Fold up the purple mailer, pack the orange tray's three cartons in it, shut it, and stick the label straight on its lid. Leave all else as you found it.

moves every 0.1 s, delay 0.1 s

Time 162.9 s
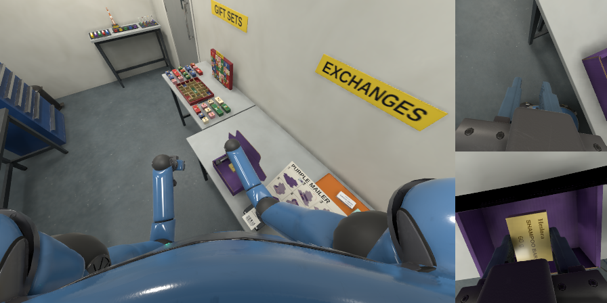C556 R512701357512599507554500416055e538642279 L434685348501591542600500498030e444649246

R502520502502500501500
R504540505503500502500
R505547504503499503500
R505544503504499503500
R503533501
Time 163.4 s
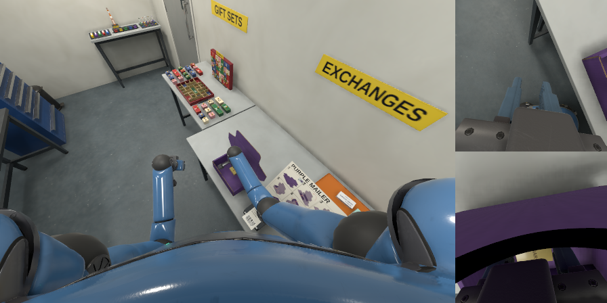C557 R514720358509599512555506416055e539642279 L434685347501591541600500498030e444649246

R501520500
R500509500
R500503500501500500510
hold
hold
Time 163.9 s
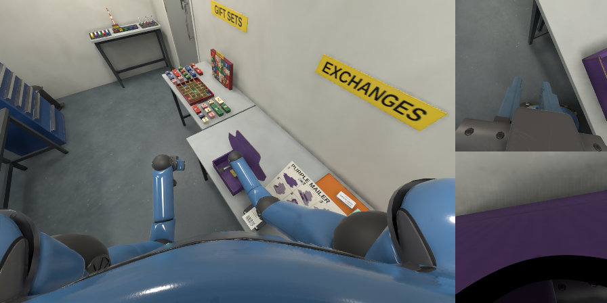C556 R515725358508599514555507417055e539642280 L434685348501591541600500498030e444649246

hold
hold
hold
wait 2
R499476500499500500500
R497453500
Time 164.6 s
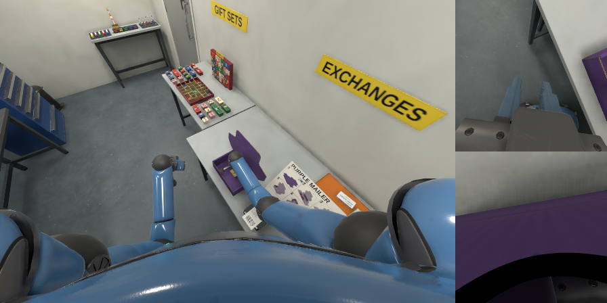C556 R515721358508599513555507417065e539642279 L434685348501591541600500498030e444649246

R495445496498500499500
R494447489
R497451480501500500500
R502458469504499502500
R508463462506499504500
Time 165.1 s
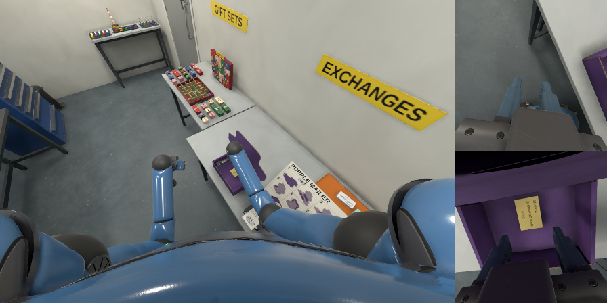C556 R513694350507599515555509417065e543646269 L434685348501591541600500498030e444649246

R514467459508501504504
R520468461508503504500
R526469464507505504505
R532469470507508503500
R536469475506510502500
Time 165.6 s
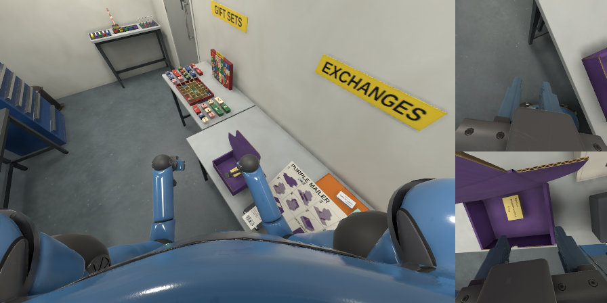C556 R525676331502596529548525416070e553649245 L434685348501591542600500498030e444649246

R541469481505512502500
R545469487504515502504
R547470494504516501500
R549471500505517501500
R550473506506518500500
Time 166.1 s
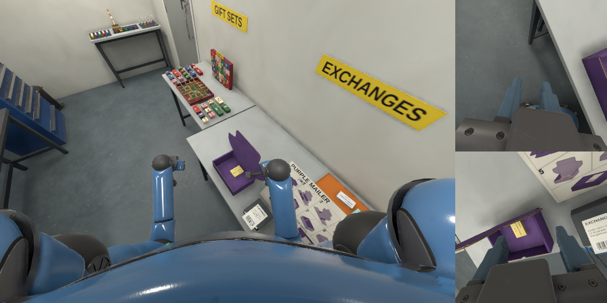C556 R549659325507593537523535409074e554648237 L434685348501591542600500498030e444649246

R551475511506518500504
R552478514505519500500
R553481516505519499500
R554485516505518499500
R555489514504518499504
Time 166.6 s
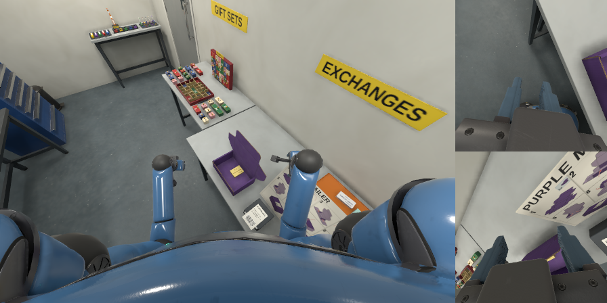C556 R578648332520589542492544411078e553649249 L434685348501591542600500498030e444649246

R556495511503519499500
R557500508501518499500
R557506504499517500500
R556511500498516500500
R554515496497515501500
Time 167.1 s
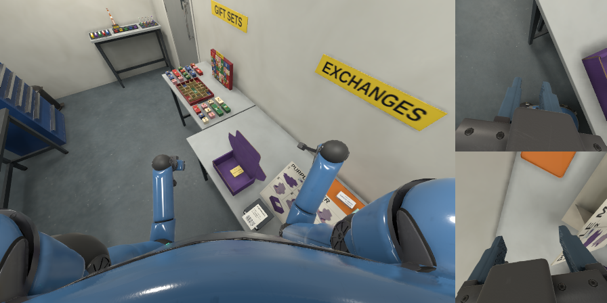C556 R608650336532588533464544418082e560648261 L434685348501591542600500498030e444649246

R553518492495514502500
R551522489494512503500
R550524488493511504500
R548526486493511505500
R546528485492511506500
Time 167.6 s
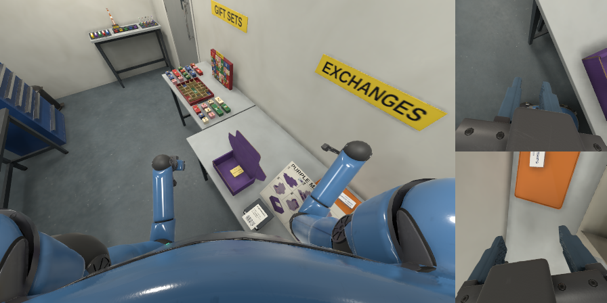C556 R635662330531594516443532424082e571645268 L434685348501591542600500498030e444649246

R545529484491510507500
R544530483491509508500
R542532482492508509500
R539533483492508510500
R536536483492507509500
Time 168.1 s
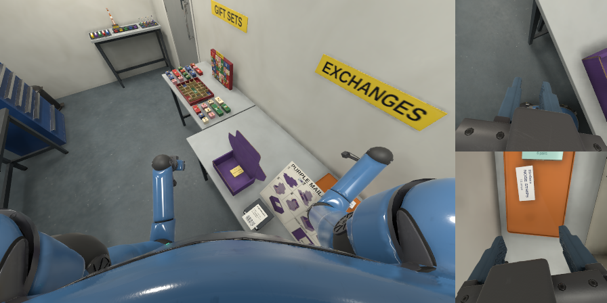C556 R658680321516599496427509432082e588637275 L434685348501591542600500498030e444649246

R534539484492506508500
R527543487494505506500
R519546491497504504500
R509548495500502500500
R502544498502500497500
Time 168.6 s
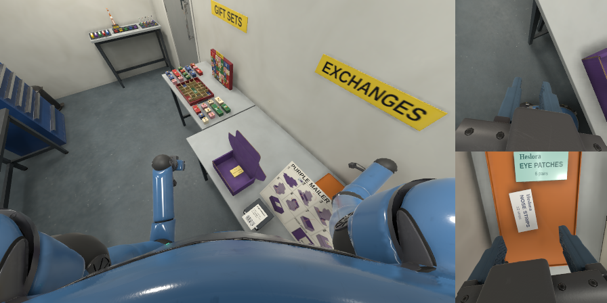C556 R671704315505599486422496438082e603626280 L434685348501591542600500498030e444649246

R498528499
R499509500
hold
R500500500
R500502500
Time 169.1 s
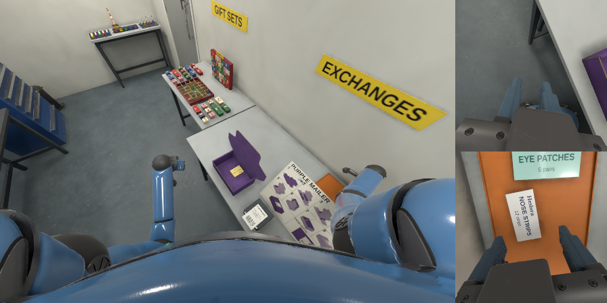C556 R671711315507599488422498437082e604625281 L434685348501591542600500498030e444649246

R500512499501499499500
R500523499502499498497
R500525499502500497500
R501521500503500497500
R500517500503499497500
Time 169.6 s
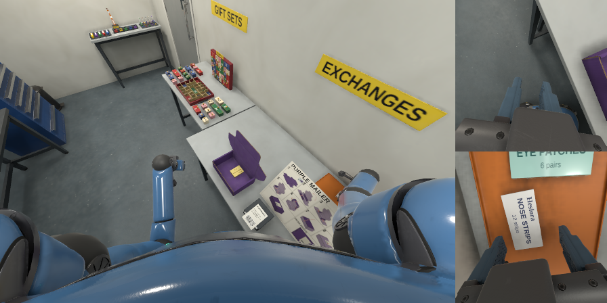C556 R671721315511599491423503437081e607622282 L434685348501591542600500498030e444649246

R500513500503499497500
R500508500
hold
R500499500
R499499499500500500497
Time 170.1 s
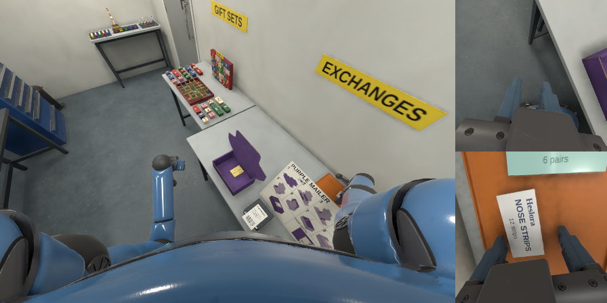C556 R671725315514599494423507436079e608621283 L434685348501591542600500498030e444649246

R500500500500500500496
R500500500
hold
hold
R500499500500500499497
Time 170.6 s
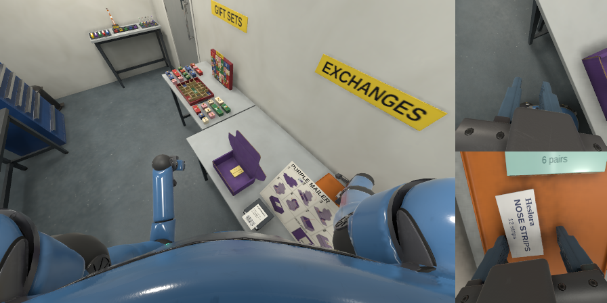C556 R671725315514599494423507436075e607622283 L434685348501591542600500498030e444649246

hold
R500500500500500500497
hold
R500500500500500500497
hold
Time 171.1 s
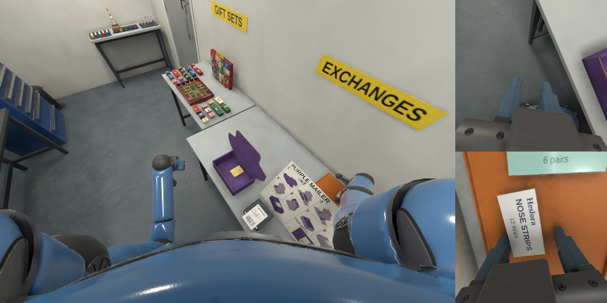C556 R671725315514599494423507436066e607622282 L434685348501591542600500498030e444649246

R500500499500500500497
hold
R500499500500500500497
hold
R500500500500500500497
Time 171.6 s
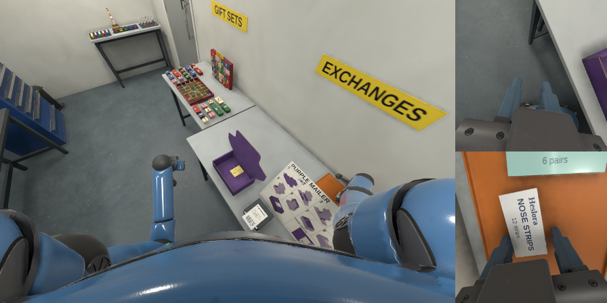C556 R671725315514599494423507436060e607622282 L434685348501591542600500498030e444649246

R500500500
R500500500500500500497
hold
R500499500500500500497
hold
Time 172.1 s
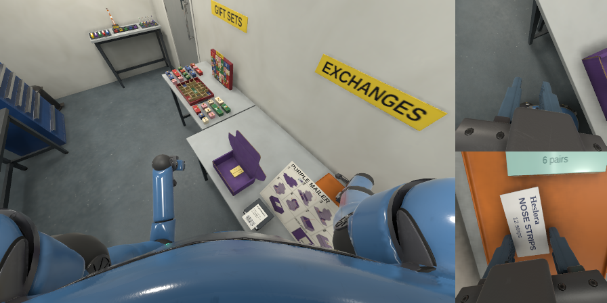C556 R671725315514599494423507436051e607622282 L434685348501591542600500498030e444649246

R499500500500500500497
hold
hold
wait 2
R500482500498500503500
R500464499496501506500
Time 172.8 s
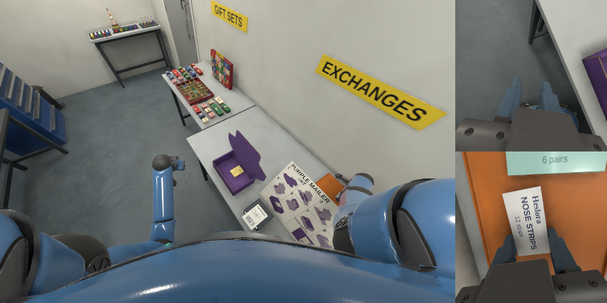C556 R670724315513599493423506436050e605624281 L434685348501591542600500498030e444649246

R500455500495501506500
R501450499496500505500
R498447501
R490449504500499499500
R482452508502498496500
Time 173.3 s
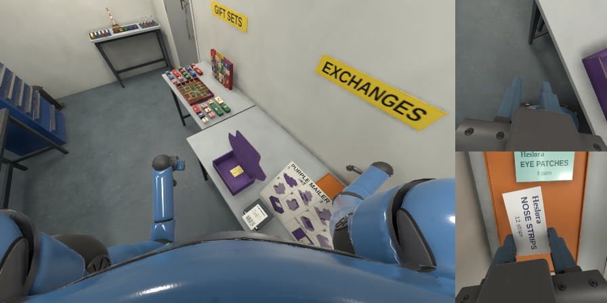C556 R670698315506599488423497436050e599630278 L434685348501591541600500498030e444649246

R474455511505498493500
R468458513507497492500
R464461514508495491500
R463463515509495491500
R461466515509495491500
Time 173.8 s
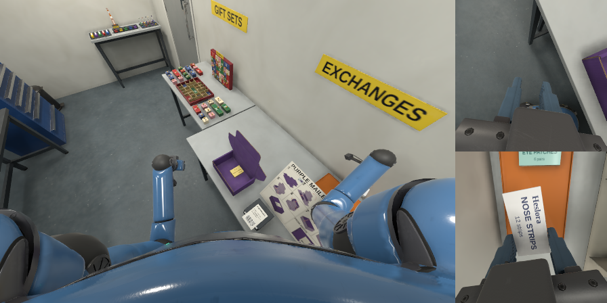C556 R654675322521598501428516432050e581641272 L434685348501591541600500498030e444649246

R459469515509494492500
R457471516509493492500
R455472516508492493500
R454474515508492495500
R452476513507491496500
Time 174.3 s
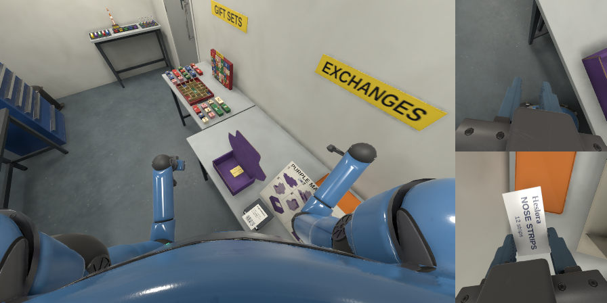C556 R630659331534592520441537428050e566646265 L434685348501591541600500498030e444649246

R450479512506490497500
R449481510506490499500
R448484508505489500500
R446487505504488500500
R444491501503488501500
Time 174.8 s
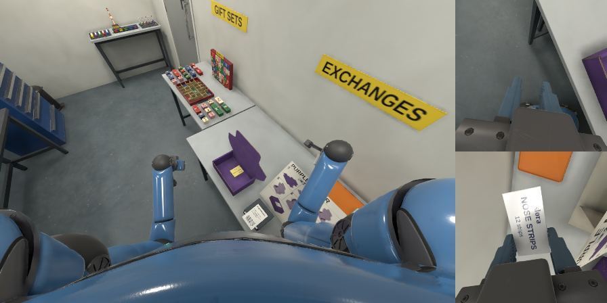C556 R603648336532588536457547423050e557648258 L434685348501591541600500498030e444649246

R444495496502488503500
R444499492500487504500
R444503488499487504500
R446506485498487504500
R446510484497486504500
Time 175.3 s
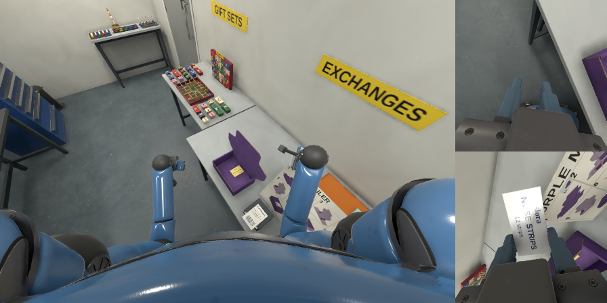C556 R572648332519588543474547416050e553649247 L434685348501591541600500498030e444649246

R446513484497485504500
R447516485496485503500
R448520487495485502500
R449523490495484502500
R449525495495483501500
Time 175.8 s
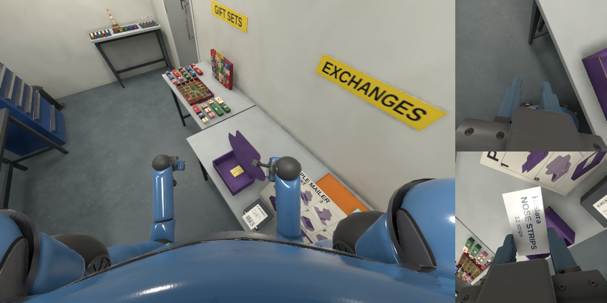C556 R544656324504592539496539408050e555648237 L434685348501591542600500498030e444649246

R451528500495483500500
R453531504495482499500
R457533508494482497500
R462537513493483495500
R469541517493484494500
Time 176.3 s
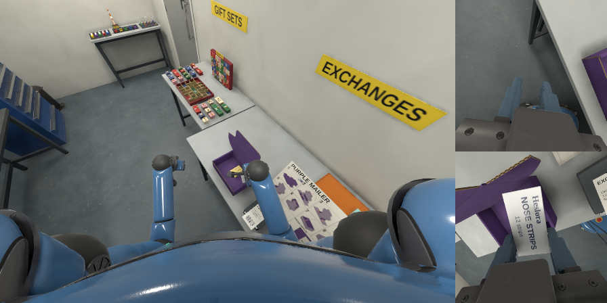C556 R519673326496596529528529408050e553649245 L434685348501591542600500498030e444649246

R478544519491485492500
R487546521490487490500
R494547522489489489500
R498539519491492491500
R500520510496496495500
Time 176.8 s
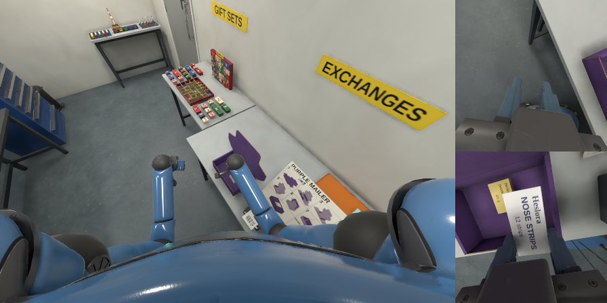C556 R510698337508599511552505415050e544647263 L434685348501591542600500498030e444649246

hold
hold
R500499499
R500507500500500500500
R500527500
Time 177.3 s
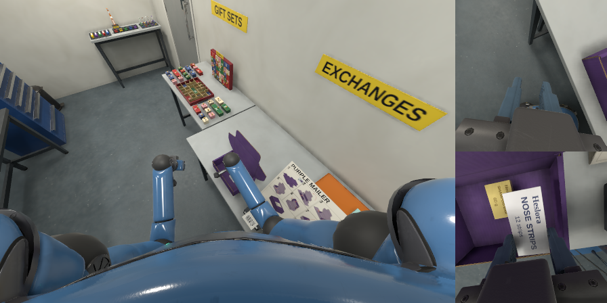C556 R510701339511599509554502416050e543647264 L434685348501591542600500498030e444649246

R501542500
R501546499
R500539499
R500527499
R500515499
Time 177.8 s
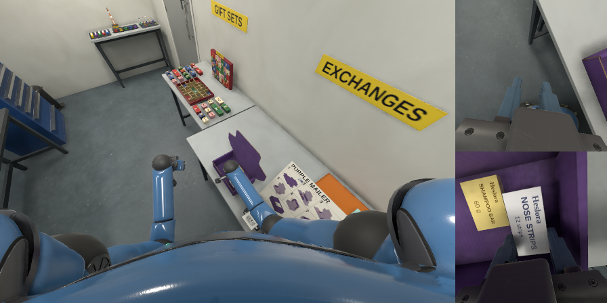C556 R511722338511599509554501416050e542647265 L434685348501591541600500498030e444649246

R500506499
R500501500500500500509
hold
hold
hold
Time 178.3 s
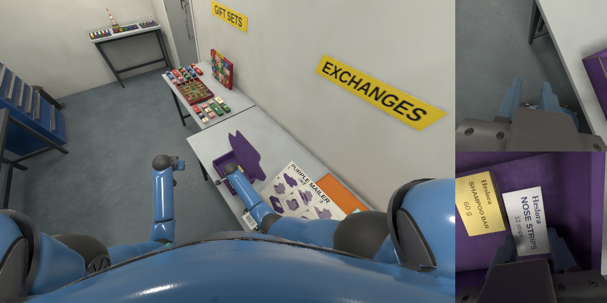C556 R511725338511599509554502416053e542647265 L434685348501591542600500498030e444649246

hold
hold
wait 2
R500477500
R500455501
R501447499
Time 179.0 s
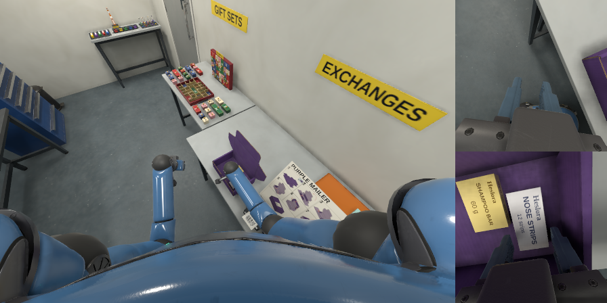C556 R511715338511599509554502416059e543647264 L434685348501591541600500498030e444649246

R503447496501499501500
R508449490504498502500
R514453484507498504503
R520456481509498504500
R524459479509498504504
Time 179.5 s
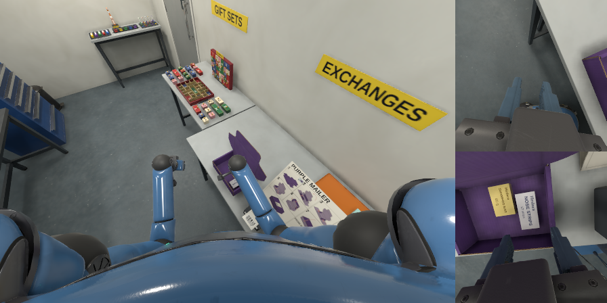C556 R516688332505598519556513418059e550649252 L434685348501591541600500498030e444649246

R529461481509500503500
R533462484508501502505
R537464488507503501500
R541467492506504500500
R544469495504505498500
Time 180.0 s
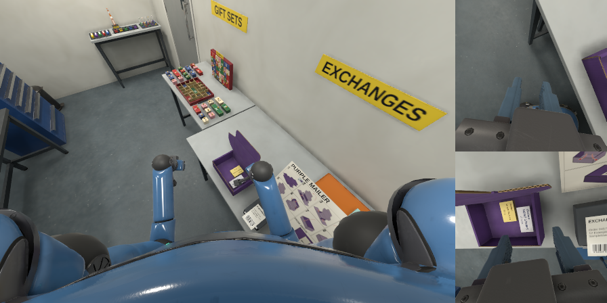C556 R535668324502594533553527420064e556648237 L434685348501591542600500498030e444649246

R546471498504506497504
R548474501504506497500
R550476503503505496500
R551479505502505495500
R552482506502506495503
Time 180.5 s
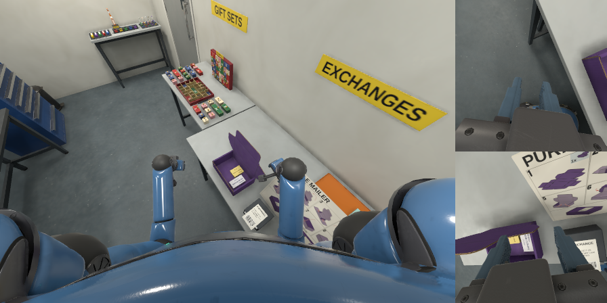C556 R561655325511592538547529417068e552649239 L434685348501591542600500498030e444649246

R553485507502505494500
R554488506501505494500
R555490504500505494500
R556492502499504493504
R556496499498504493500
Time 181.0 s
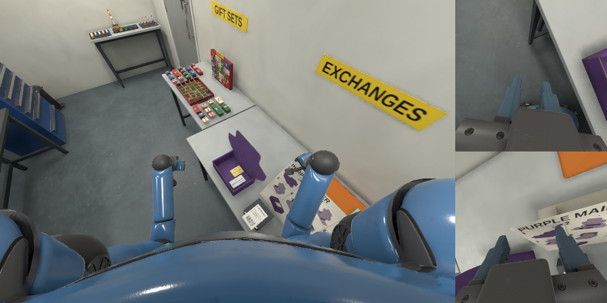C556 R590649327523590538542526413075e554649250 L434685348501591542600500498030e444649246

R556499495497504493500
R554502490496503494500
R553505485495503494500
R552508480494503495500
R550510477493502496500
